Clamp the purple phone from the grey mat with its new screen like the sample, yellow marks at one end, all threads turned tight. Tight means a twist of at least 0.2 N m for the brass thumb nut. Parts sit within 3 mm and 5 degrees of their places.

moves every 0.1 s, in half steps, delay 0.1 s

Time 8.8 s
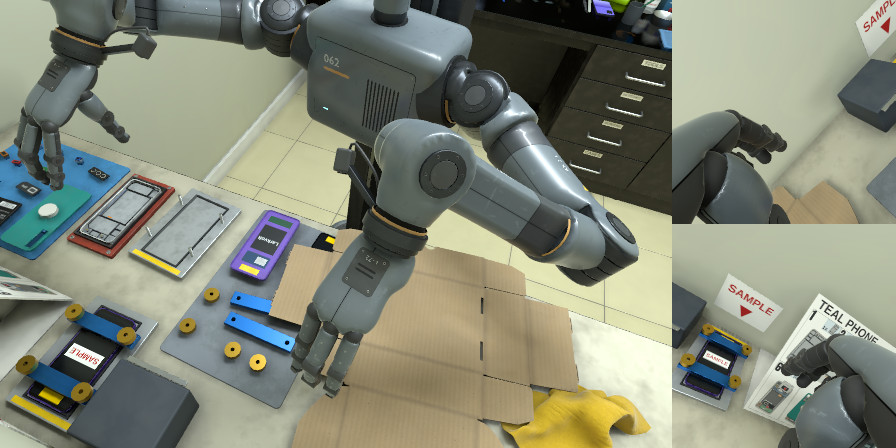C549 R412606377500600499442499418096t517487622i529606624m506607625r482607621e404597474 L504613314500600500558500581096t517513622i529394623m506393625r482393621e594614347

hold
Lt507496501i500497499m500499500
Lt537474501i501488494m500491498r500496499
Lt558444488i503473483m500475493r499487495
Lt551419468i504468476m500467487r497473485
Lt512412454i503476481m500470484r497470480
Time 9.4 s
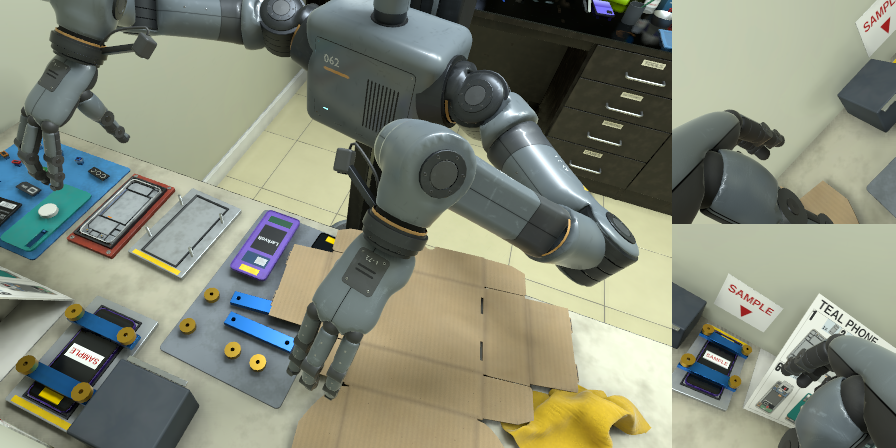C549 R412606377500600499442499418096t517487622i529606624m506607625r482607621e404597474 L504613314500600500558500581090t553490623i530384619m506382623r482388620e594614347

Lt484435462m500479484
Lt481468482i501495494m500491492r499490491
Lt493493496i500499498
Lt497499500i498516508m500511508r500504503
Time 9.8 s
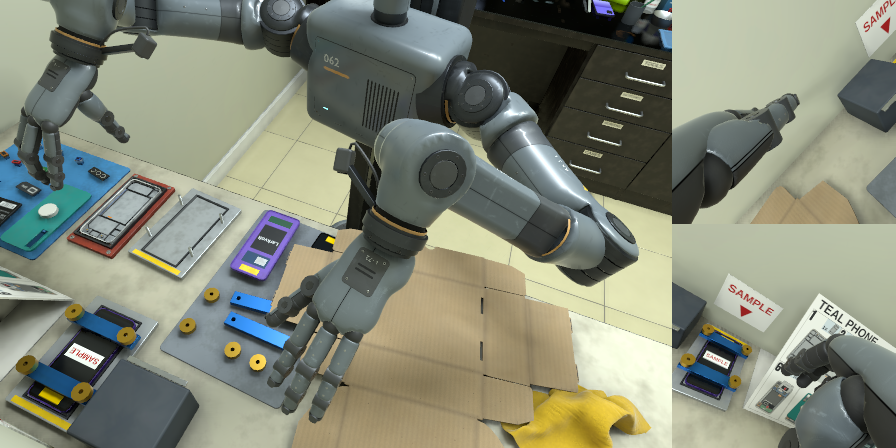C549 R412606377500600499442499418096t517487622i529606624m506607625r482607621e404597474 L504612314500600500558500581029t566402576i533362602m506350605r478359600e594614347

Lt500501502i496539510m500535515r502522513
Lt501503503i495551501m500551508r504545513
Lt503504503i497539493m500546499r504547504
Lm500531492r503537495
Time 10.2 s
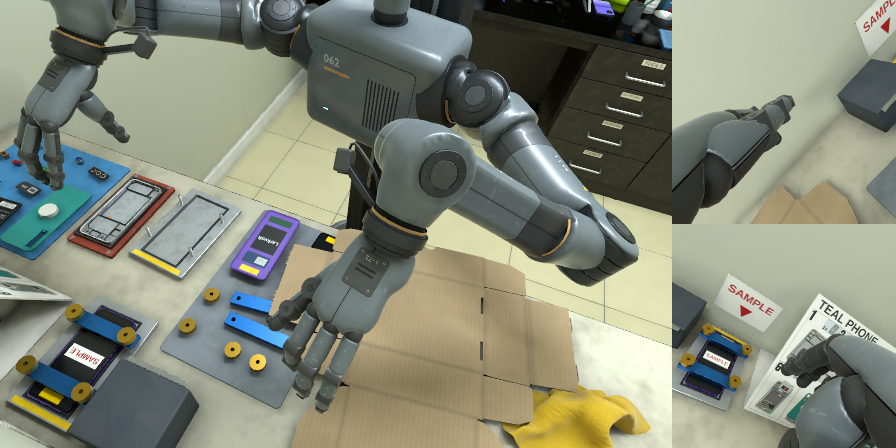C549 R412606377500600499442499418096t517487622i529606624m506607625r482607621e404597474 L504613314500600500558500581000t565403578i528408610m506394618r482392614e594614347

Lr502519494
Li500501499
Lr500504498
hold
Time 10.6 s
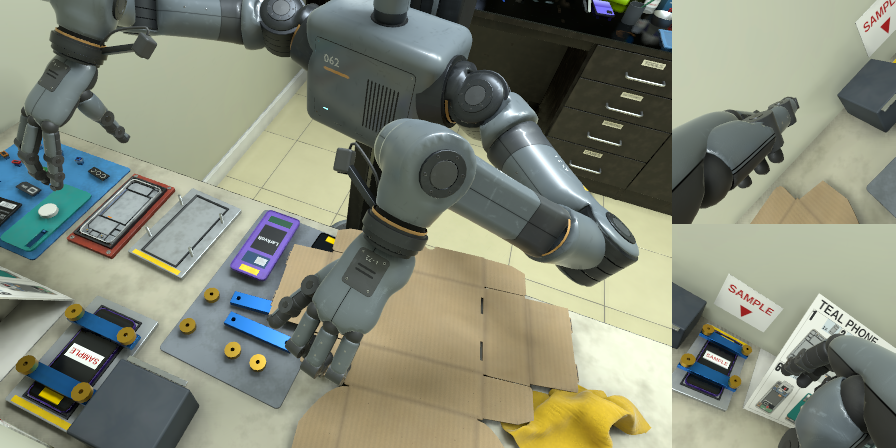C549 R412606377500600499442499418096t517487622i529606624m506607625r482607621e404597474 L504613314500600500558500581000t567405579i527419605m506415611r484420607e594614347

Rr501490501
Rr504458495 Lr500501499
Rr505437468
Rr504448448
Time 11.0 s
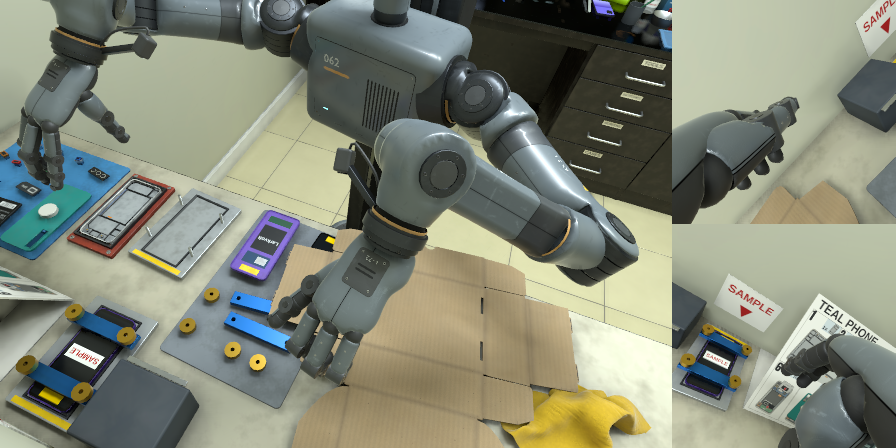C549 R412606377500600499442499418096t517487622i529606624m506607625r485578620e404597474 L504613314500600500558500581000t567405579i527419605m506415611r484421606e594614347

Rr501476454
Rr500496476
Rr500500492
hold
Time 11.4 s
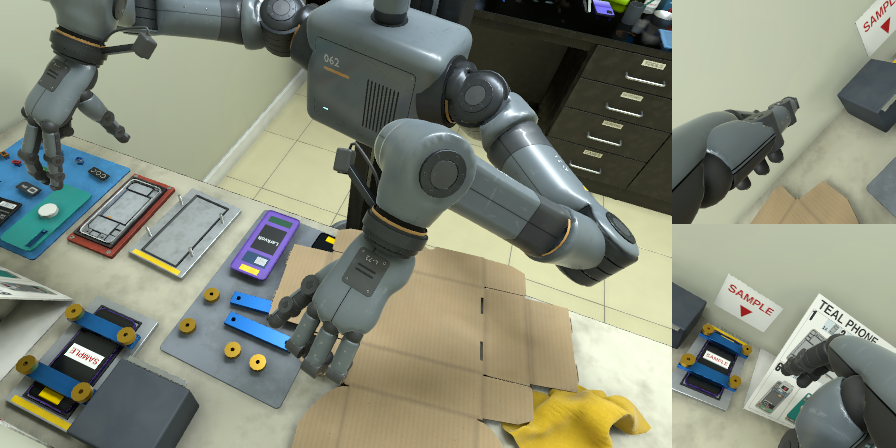C549 R412606377500600499442499418096t517487622i529606624m506607625r487540569e404597474 L504612314500600500558500581000t567405579i527419605m506415611r484421605e594614347

R503500498
R515504494499502496500
R534508485500502490500e501496484
R555512477501504484500e503488473
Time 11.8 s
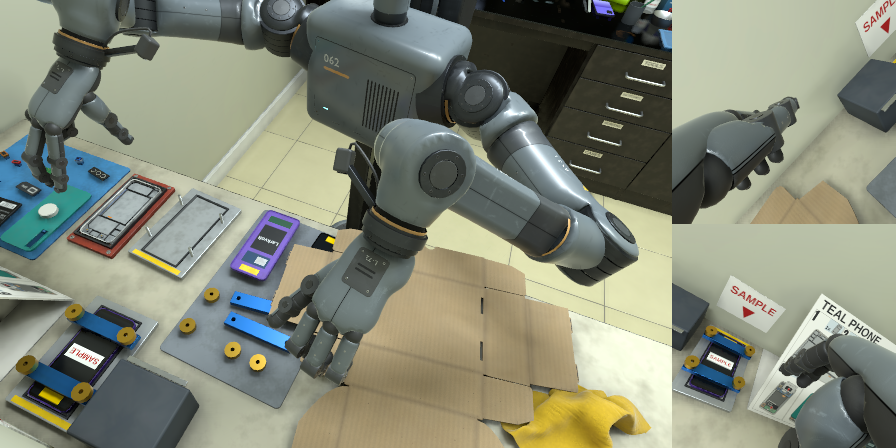C549 R414607376502600499441500419096t517487622i529606624m506607625r487540567e404597473 L504613314500600500558500581000t567405579i527419605m506415611r484421605e594614347

R578516470502508479500e504484462
R599522470505512476500e507480452
R613526472508514474500e511476445
R624532476513518473500e517468438
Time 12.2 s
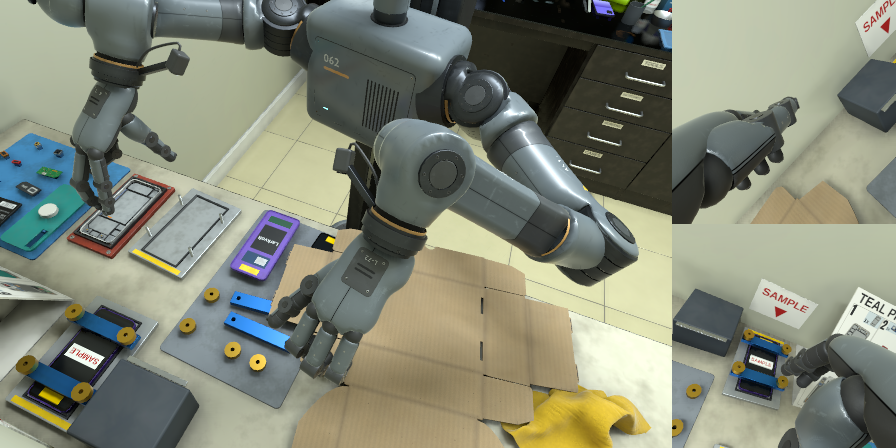C549 R437612368521598502436515424096t517487622i529606623m506607625r487540567e406593462 L504613314500600500558500581000t567405579i527419605m506415611r484421605e594614347

R630536484517524475500e525458432
R631542496520530480500e532450432
R622546507523536488500e541444430
R606550519526542496500e547438436
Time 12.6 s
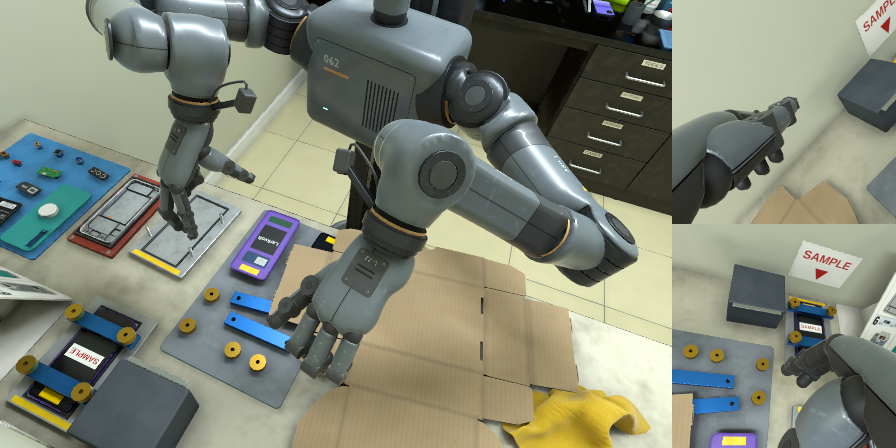C549 R465621367536593510425535444096t517487622i529606623m506607625r487540567e413582447 L504613314500600500558500581000t567405579i527419605m506415611r484421605e594614347

R584556527525548504500e553436441
R561556532521554512500e558436450
R539552536517556520500e563438457
R514546537513556528500e564438466
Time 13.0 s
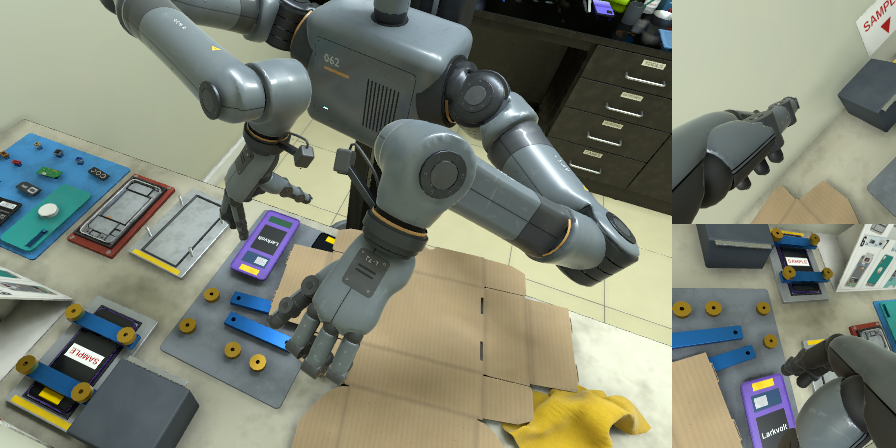C549 R480633374533594511408534483096t517487622i529606623m506607625r487540567e425568435 L504613314500600500558500581000t567405579i527419605m506415611r484421605e594614347

R498538534508556531500e564442473
R485530531502552533500e560450481
R477520527498546531500e553458488
R474512522496538528500e545464494
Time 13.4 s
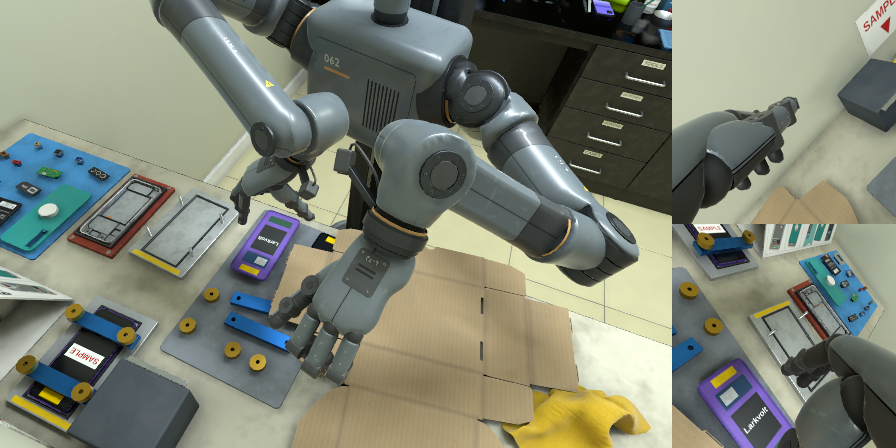C549 R477640380515599505403514518096t517487622i529606623m506607625r487540567e436559431 L504613314500600500558500581000t567405579i527419605m506415611r484421605e594614347

R476506518497530522500e536472496
R482502513497522517500e525482497
R489500505497512510500e513490498
Re504498499
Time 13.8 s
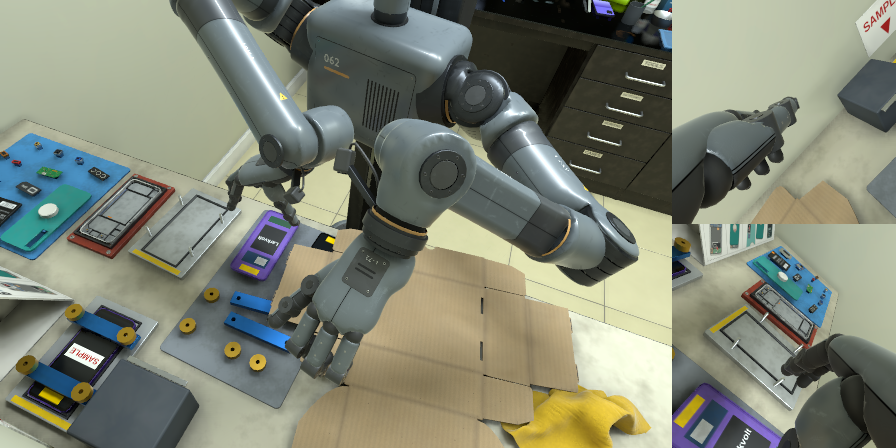C549 R472641383500600500408500539096t517487622i529606623m506607625r487540567e444552430 L504613314500600500558500581000t567405579i527419605m506415611r484421605e594614347

hold
hold
R501502502t500501500
R501508504t500506502i499494501m500494500
R503518508i499490501m500490500
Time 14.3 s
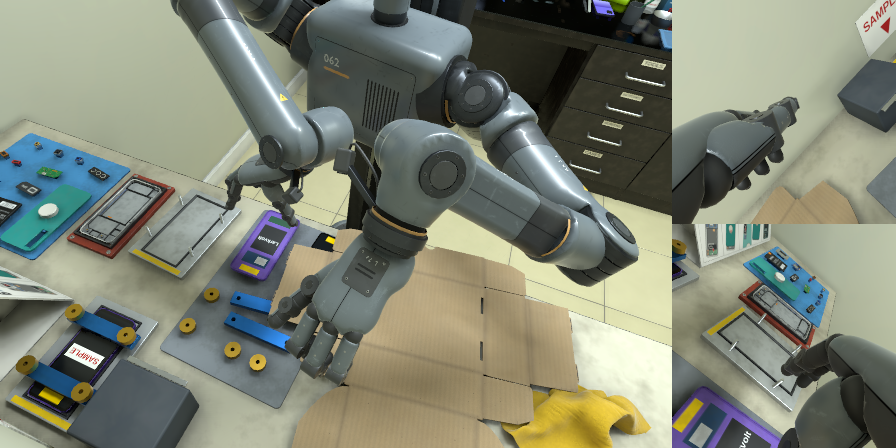C549 R472641383500600500408500539096t517487622i529606624m506607625r487540567e444553430 L504613314500600500558500581000t567405579i527419605m506415611r484421605e594614347

R505534514t500507502i499493501m500495500
R505550521t500504500i500497500m500495500
R506560525t500503500
R507564527t500503501i500497500
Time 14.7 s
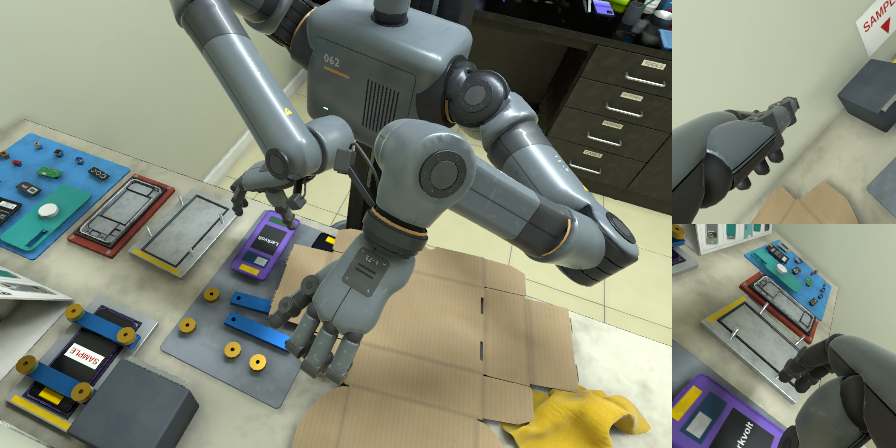C549 R473648386500600500408500539087t517495624i528597625m506599625r487540567e444555428 L504613314500600500558500581000t567405579i527419605m506415611r484421605e594614347

R507562520t500513502i499493501m500493500r500500498
R505554514t500503500i500499500m500498500r500500499e512522476
R503540508t500509500i500497500m500496500r500501498
R501526502t500493498i500504499m500503500r500500501
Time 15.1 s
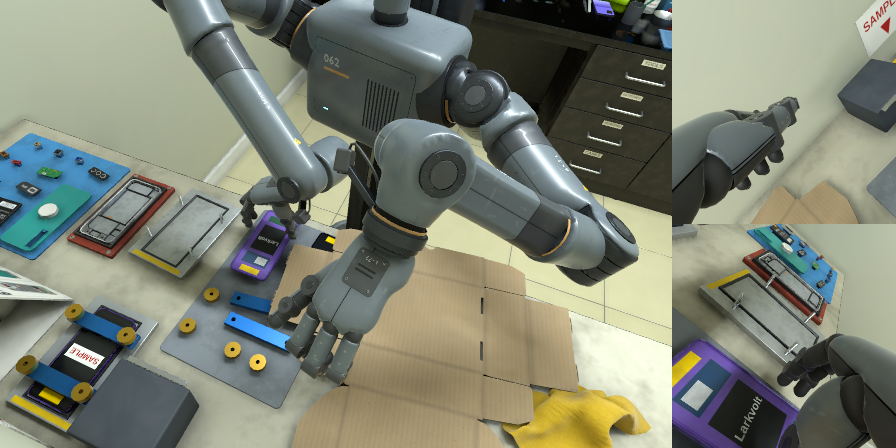C549 R474663391500600500408500539074t517502625i528593625m506594625r487540566e446561422 L504613314500600500558500581000t567405579i527419605m506415611r484421605e594613347

R498512501m500503500
R498504501t500493499
Rt500497499
hold
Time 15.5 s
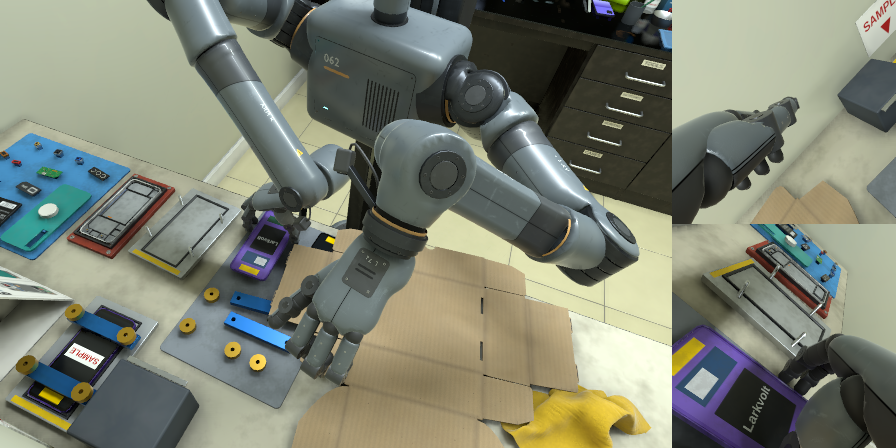C549 R474666391500600500408500539083t517496624i528596624m506596625r487540567e446562421 L504613314500600500558500581000t567405579i527419605m506415611r484421605e594614347

Rt500503500i500496500m500497500
Rt500507500i499494500m500495500
Ri499494500m500495500
Rt500506500i499494500m500495500
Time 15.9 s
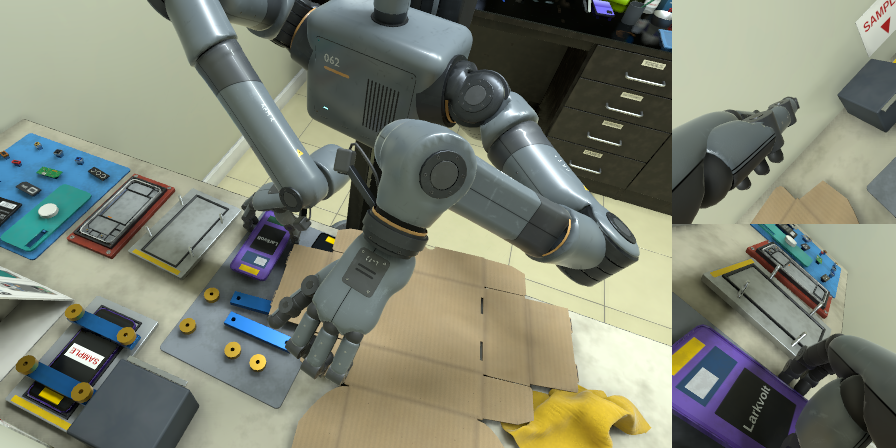C549 R475665391500600500408500539078t517499623i528592624m506594625r487540567e446562421 L504613314500600500558500581000t567405579i527419605m506415611r484421605e594614347

Rt500501500i500499500m500495500
Rt500510501i500495501m500497500
Rt501525499i499488500m500491499r500500498
Rt502540496i499481500m500484498r500500497
R498498501t503542494i498479499m500481497
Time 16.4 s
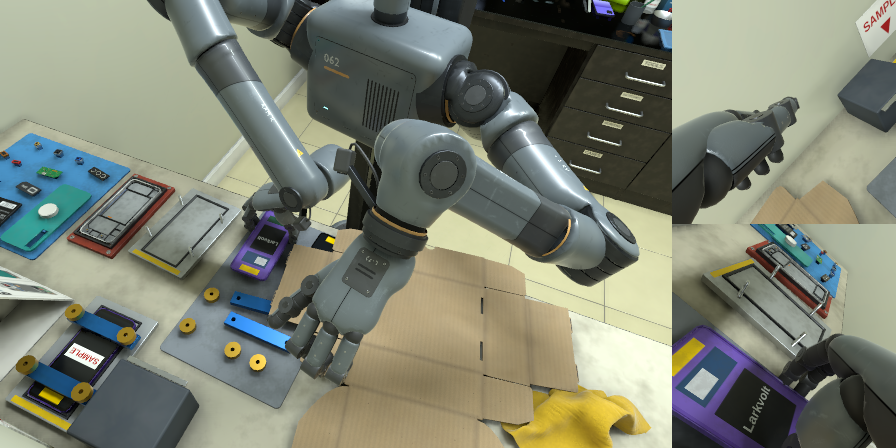C549 R475665391500600500408500539070t516503623i527590625m506591625r487540565e446562421 L504613314500600500558500581000t567405579i527419605m506415611r484421605e594614347

R497496502i498478499m500480497r500500497
R494494502t504541493r500500497
R492496503r500500497
R491500504t503531496i499484499m500485498
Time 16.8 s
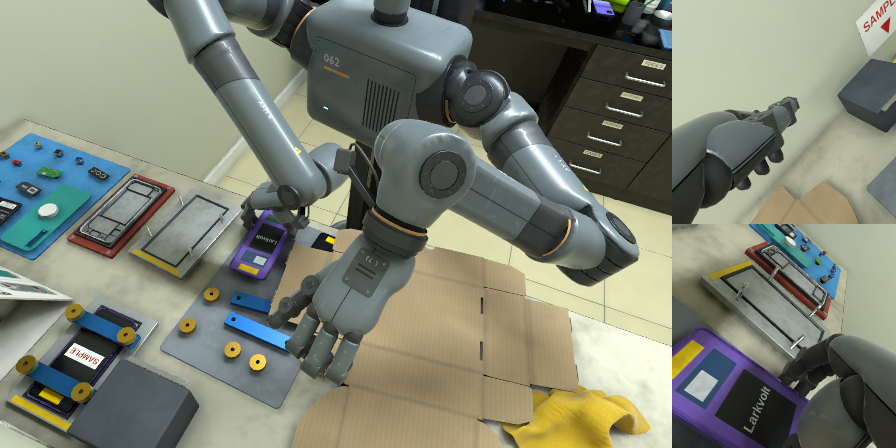C549 R474665391500600500408500538070t516504624i527590625m506591625r487540562e445562422 L504613314500600500558500581000t567405579i527419605m506415611r484421605e594614347

R497502502t501511500i500494500m500495500r500500501
R502502499t500499500i500501500m500501500r500500502
R500500493t500499500
R494500485t500499500i500502500m500502500
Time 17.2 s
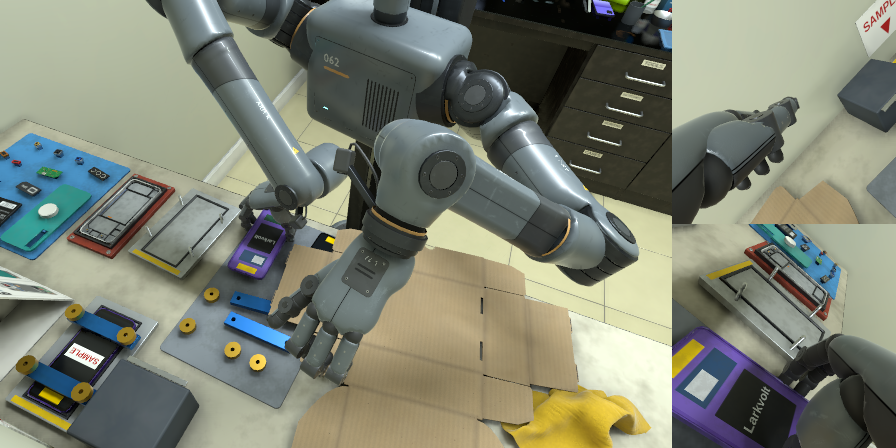C549 R473665391500600500408500539073t516502623i528591625m506592625r487540562e445562422 L504613314500600500558500581000t567405579i527419605m506415611r484421605e594614347

R489500475t500499500i500502500m500502500
R486500468t500495500i501506500m500506500r500500501
R485500466t501495500m500505500r500500502
R486500468t501497500i500503500m500503500r500500503
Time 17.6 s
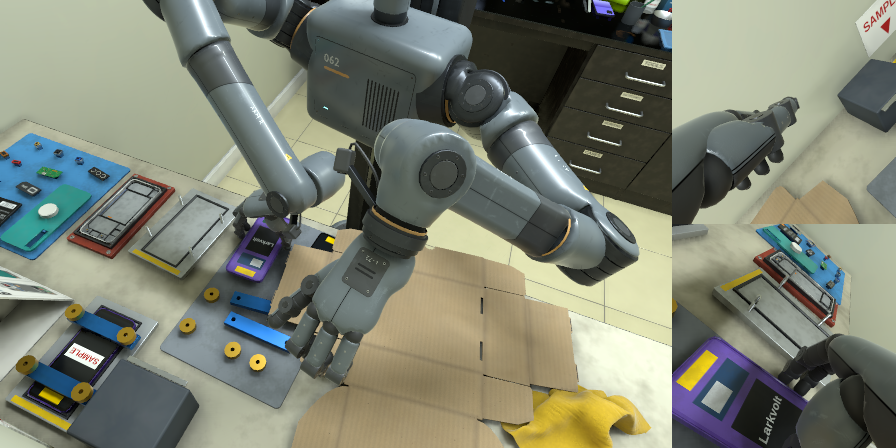C549 R470665384500600500408500539083t516497623i528596625m506597625r487540564e445563421 L504613314500600500558500581000t567405579i527419605m506415611r484421605e594614347

R488500474
R491500482r500500502
R496500491
hold
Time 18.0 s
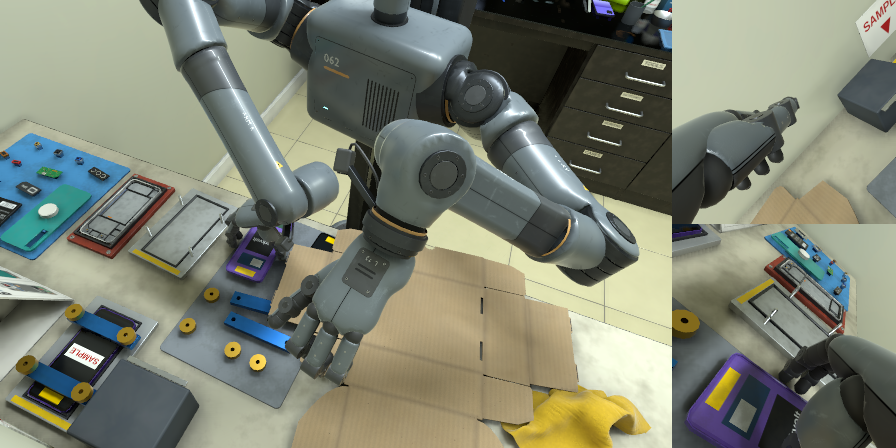C549 R468665380500600500408500539085t516496623i528597625m506598625r487540566e445565421 L504613314500600500558500581000t567405579i527419605m506415611r484421605e594614347

R500500500
hold
R500498500t501498500i500502500m500502500
R500492500
R500482500i500502500
R500468500
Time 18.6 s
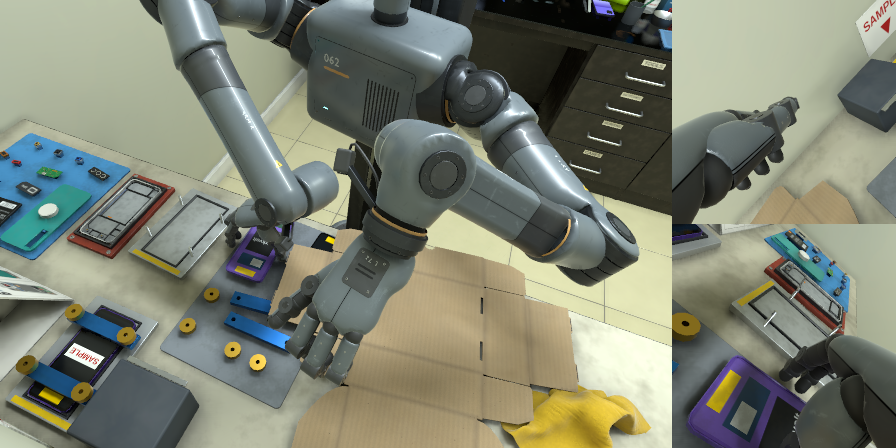C549 R468664380500600500408500539088t517494623i528599625m506599625r487540566e445564421 L504613314500600500558500581000t567405579i527419605m506415611r484421605e594614347

R500458500
R500464500
R501478502
R500490500
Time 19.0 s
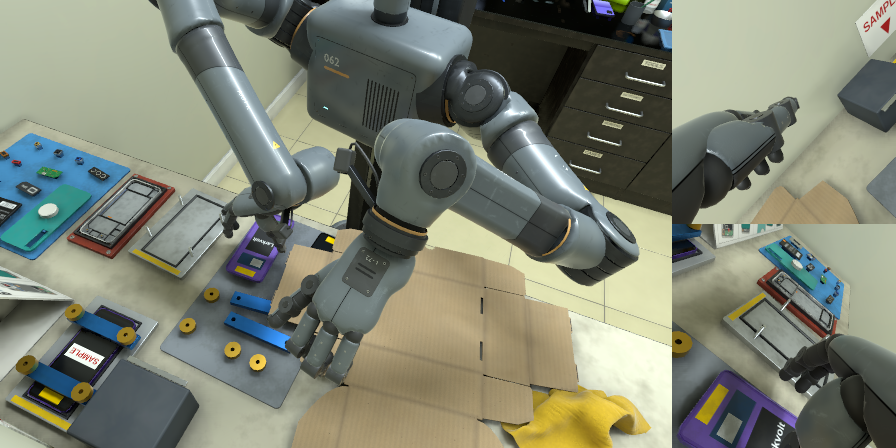C549 R468656380500600500408500539089t517494623i528600625m506599625r487540566e444560424 L504613314500600500558500581000t567405579i527419605m506415611r484421605e594614347

hold
hold
R500500500501500502500
hold
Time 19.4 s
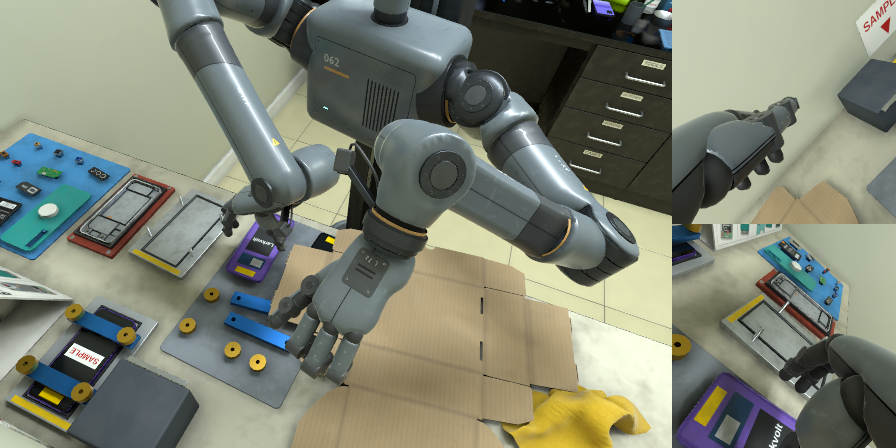C549 R468656380500600500408500539089t517494623i528600625m506599625r487540566e444560424 L504613314500600500558500581000t567405579i527419605m506415611r484421605e594614347

hold
R499508498500498500500t500503500i500497500m500498500
R496516495500496500500t500506501i500498501
R498530494499496498500t500513502i500494501m500495500r500501498
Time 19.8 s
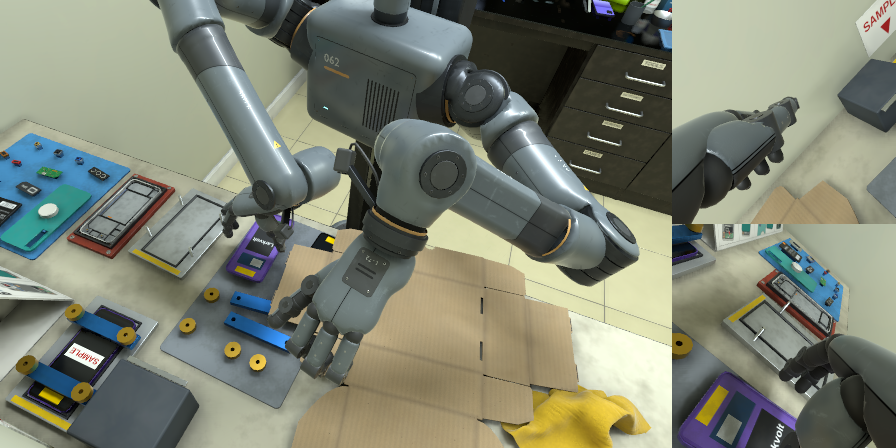C549 R468657379499600500407499538086t517496623i528598625m506598625r487540566e444560424 L504613314500600500558500581000t567405579i527419605m506415611r484421605e594614347

R498540494499496498500t500502501i500499500m500499500r500501500e507518485
R498536497t500497499r500500501e509514486
R499524498m500501500
R500512500t500496499
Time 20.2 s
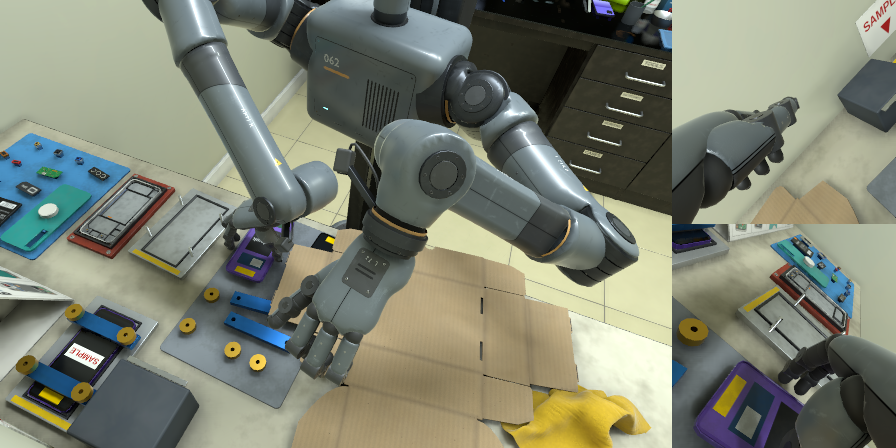C549 R467664378500600500407500536081t517499624i528596625m506597625r487540566e445564421 L504613314500600500558500581000t567405579i527419605m506415611r484421605e594614347

Rt500498500
hold
Rt500501500
Rt500503500i500498500m500497500
Rt500505500i500496500m500495500
Rt500505500i500496500
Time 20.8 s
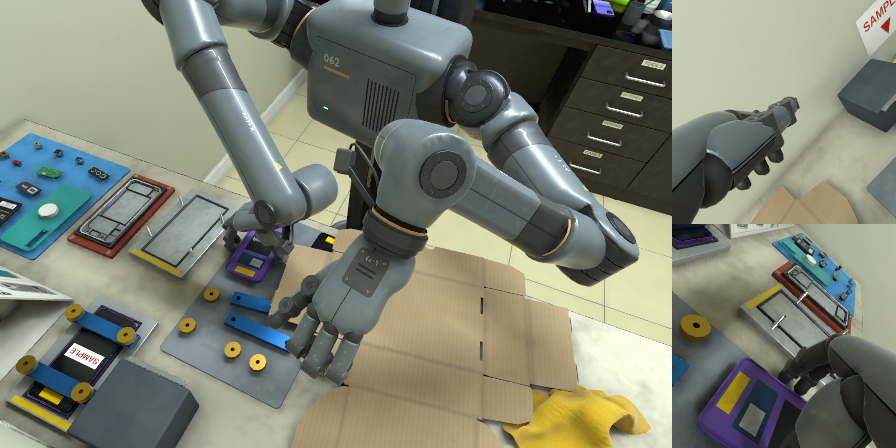C549 R467665378500600500407500536080t517498624i528595625m506595625r487540567e445564420 L504613314500600500558500581000t567405579i527419605m506415611r484421605e594614347

Rt500505500i500496500m500495500
Rt500499500i500496500m500495500
Rt500499500i500496500m500500499
Rt500515500i500495500m500495499r500500499
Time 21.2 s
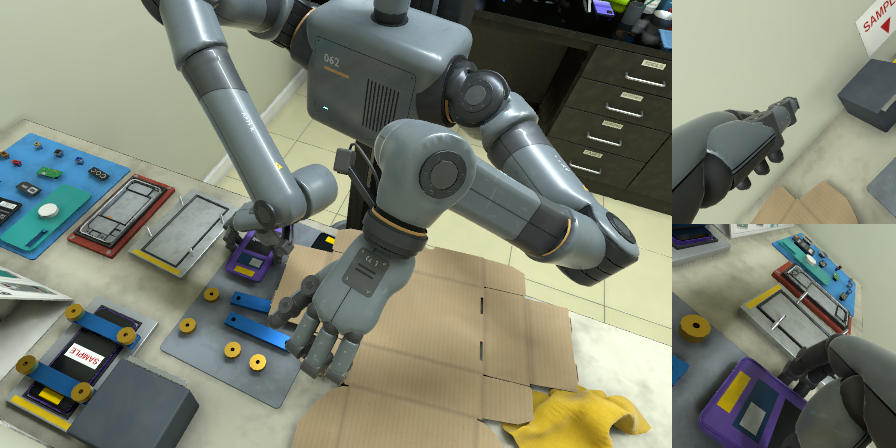C549 R467665378500600500407500536074t517500623i528591625m506590625r487540567e445564420 L504613314500600500558500581000t567405579i527419605m506415611r484421605e594614347

Rt501532498i499490501m500489499r500500497
R500498500t502543494i499483500m500482498
R500488500i499481500m500481498r500500497
R500472500t504539494i498479499m500478497r500500497 L500500503500502500500
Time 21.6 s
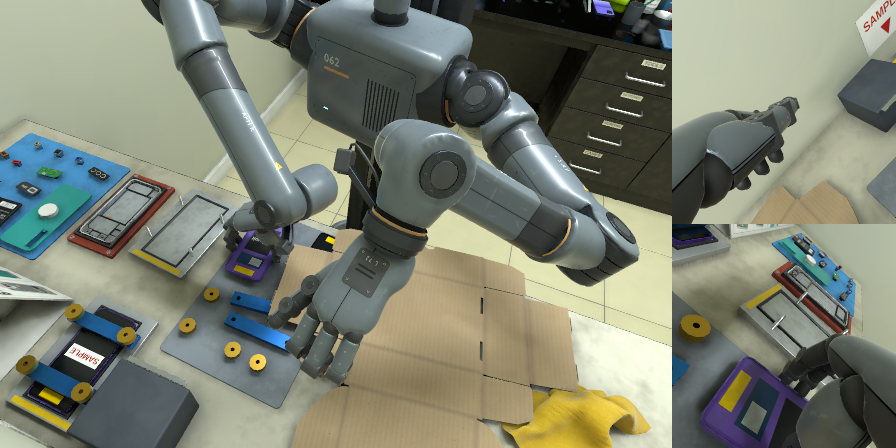C549 R467664378500600500407500536070t516505624i528591625m506591624r487540564e445564421 L504613314500600500558500581000t567405579i527419605m506415611r484421605e594614347

R498448501r500500497 L498504514501508502500
R492432503r500500497 L497512530504518502500
R464440509500502500500 L496524555507536502500
R433462520503506500500t504540493r500500497 L493534579509552506500
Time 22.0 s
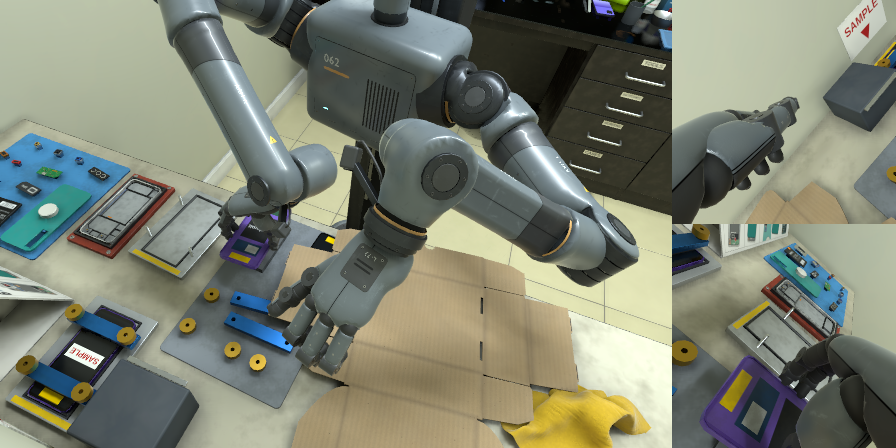C549 R464652379500600500407500536070t516504624i528590625m506590625r487540560e442558427 L503615321499600503570499571000t567405579i527419605m506415611r484421605e596616349

R411482523500508500500 L489542597513564508500
R402494525500508500500 L485548608513572511500
R402500525500508500500r500501499e459496552 L485550612512576513500
R405502525501506502500 L487550614513576515500
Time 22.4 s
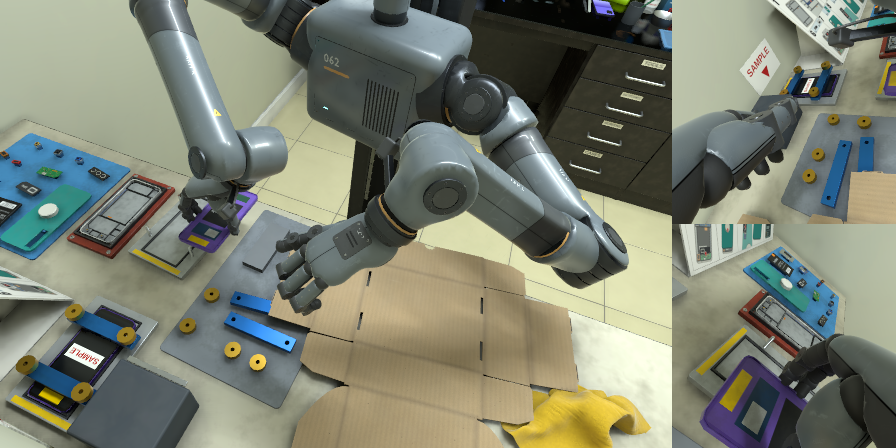C549 R446650384500600500409500541069t516504624i528590625m506590625r487540558e433556436 L501624340496599511594500533000t567405579i527419605m506415611r484421605e600625353

R412510522501506502500 L488550613513574518500
R425520520500506500500r500501499 L488550613511574519500
R455526510500504500500 L488546603510568520500
R484526505 L489540590509558518500
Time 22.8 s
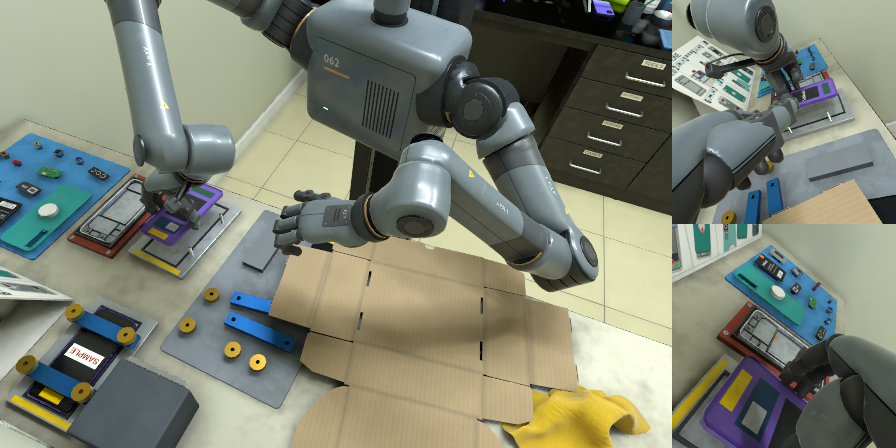C549 R428653389501600500411501545069t516504624i528590625m506590625r487542557e426557446 L498635365492597522597513479000t567405579i527419605m506415611r484421605e599639359

R500516500 L493530565508542514500
L497518540506526508500
L499508518502512503500
hold
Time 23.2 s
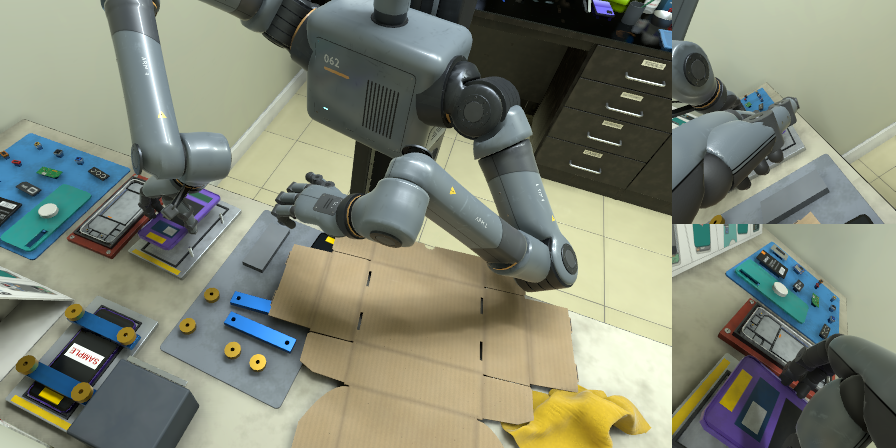C549 R428656389500600500411500545069t516504624i528590625m506590625r487542557e425559445 L497640378491595529586522454000t567405579i527419605m506415611r484421605e596646362

hold
hold
R500506500 L498512501
R502514499502500499500 L492526503
R502522499505500496500 L485546503e500520517
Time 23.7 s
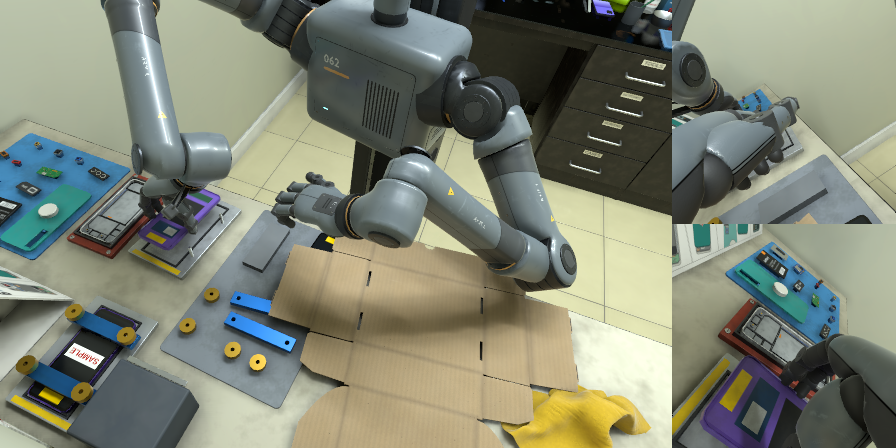C549 R428657389500600500411500545069t516504624i528590625m506590625r487542557e425560444 L496642378491595529586522454000t567405579i527419605m506415611r484421605e596648363

R502526499505500496500 L482562503
R502524499506500498500t505540493r500501500 L482570506
R502516499 L482568506
R502508499502500499500 L485552503
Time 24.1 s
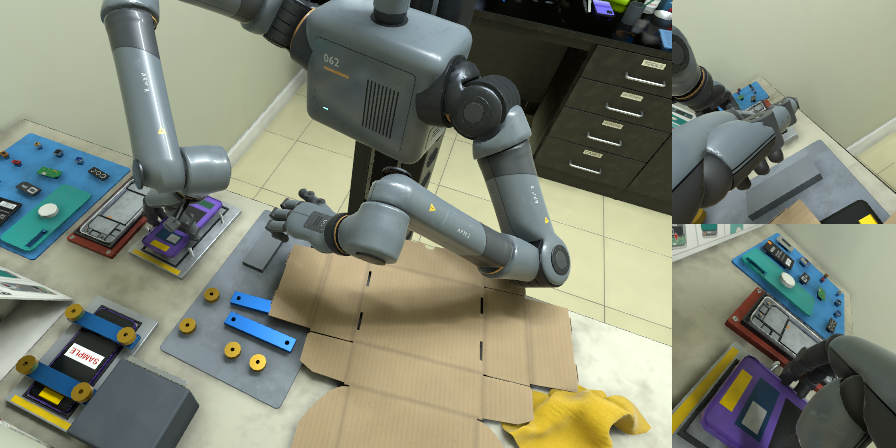C549 R428662388502600504411500545069t517504624i528590625m506590625r487542557e425563441 L493654379491595529586522454000t567405579i527419605m506415611r484421605e596651367

L491532504
L495516504
hold
hold
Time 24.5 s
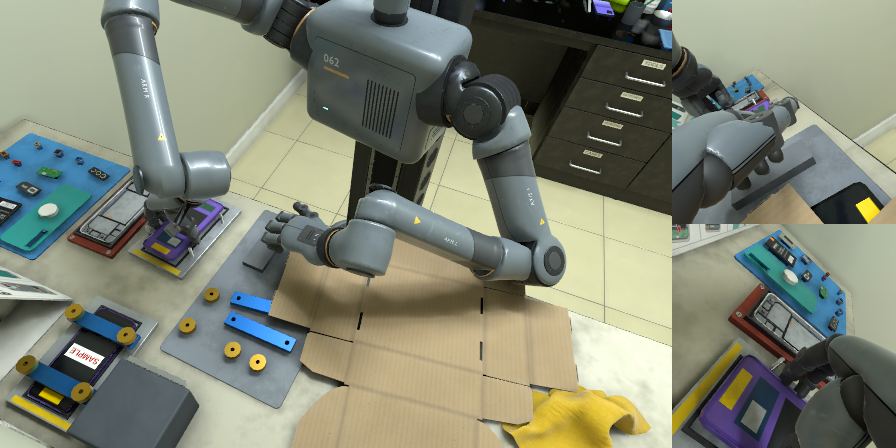C549 R428663388503600505411500545069t518504624i528590625m506590625r486543557e425563440 L490662380491595529586522454000t567405579i527419605m506415611r484421605e596653369

hold
R501502502502498499500
R501504502t502531497i499485500m500484498
R501504502t501511500i500495500m500495499
Rt500499500i500501500m500501500
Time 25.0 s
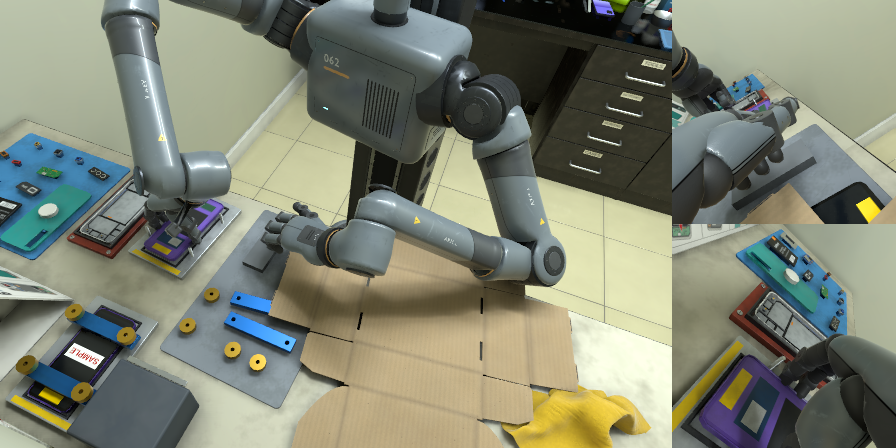C549 R428664388503600505410500544070t518504624i528590625m506590625r486543557e425564440 L490662380491595529586522454000t567405579i527419605m506415611r484421605e596653369

Rt500499500i500501500m500501500
Rt500499500i500502500m500502500
Rt500499500i500502500m500502500
Rt500494500i501505500m500505500r500499501
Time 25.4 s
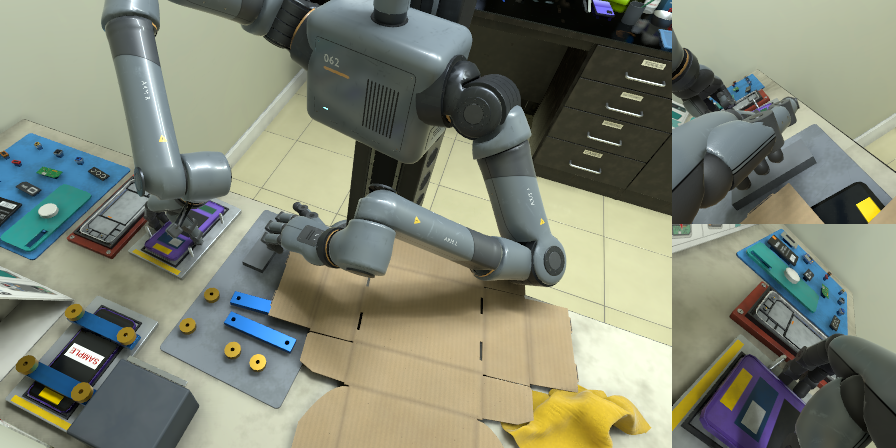C549 R428664388503600505410500544074t518501624i528592625m506592625r486543557e425564440 L490662380491595529586522454000t567405579i527419605m506415611r484421605e596653369

Rt500493500i501506500m500505500r500499505
Rt499495500i500503500r500497506
Rt499499500r500498507
Rr500499505
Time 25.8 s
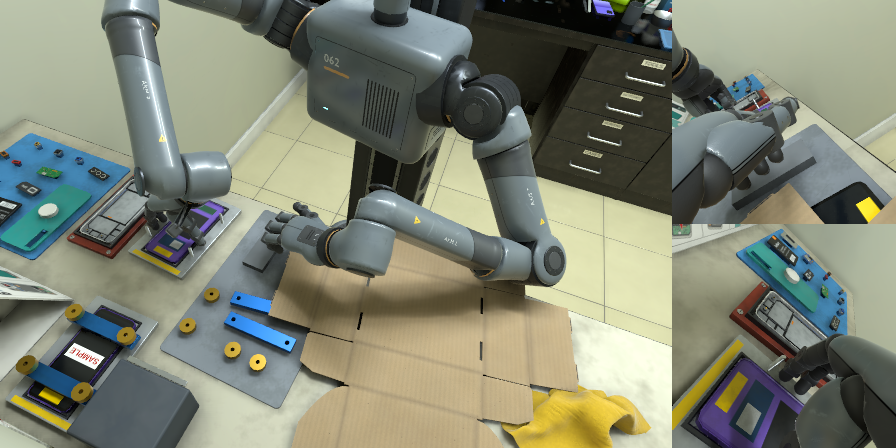C549 R428664388503600505410500544086t517495624i528598625m506597625r487540562e425564440 L490662380491595529586522454000t567405579i527419605m506415611r484421605e596653369

hold
Rr500500502
Rr500500501
hold
L500502500
L502510503
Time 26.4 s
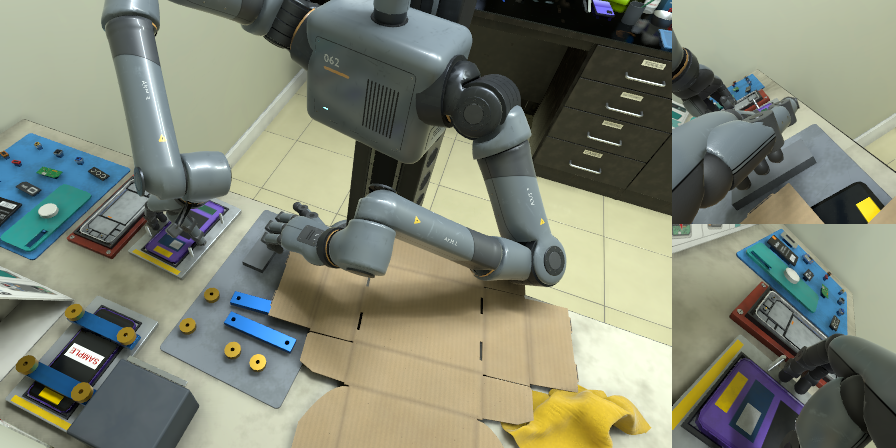C549 R428664388503600505410500544086t517496624i528598625m506598625r487540566e425564440 L490662380491595529586522454000t567405579i527419605m506415611r484421605e596653369

L505522506500502500500
L507534510
L507540510
L506536505
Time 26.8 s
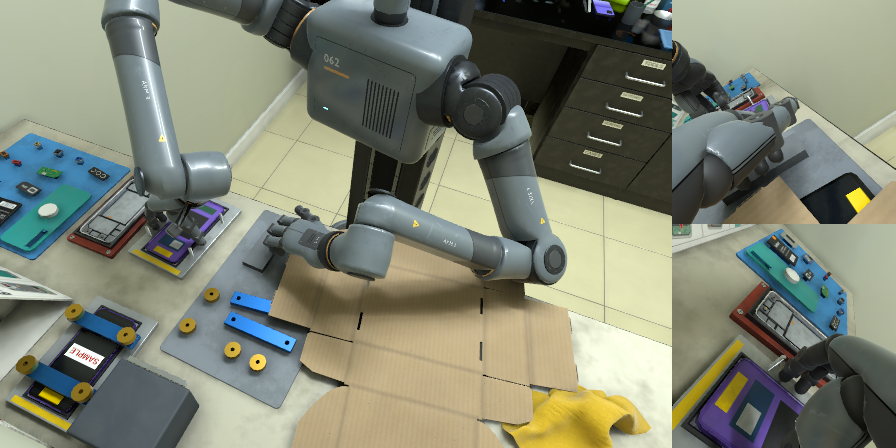C549 R428664388503600505410500544086t517496624i528598625m506598625r487540566e425564440 L491667381491595529585522453000t567405579i527419605m506415611r484421605e598654371

L506526501
L503512500
hold
L500506500
